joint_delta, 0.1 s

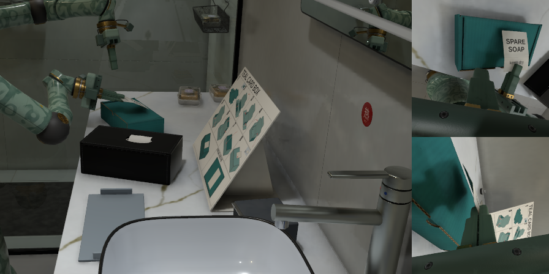R joints 59 0 -77 96 12 -125 28, 570 24 112, 95 -21 -23, 24 4 97, 0. L joints 104 41 -82 90 130 -96 82, 576 154 187, 9 -34 -93, 3 -94 35, 0. Torso joints 243. Base. Camera 213 -1659 658, 34 86 -37, 94 -35 5

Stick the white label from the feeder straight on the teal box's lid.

R500502501502501501499499 B500500500
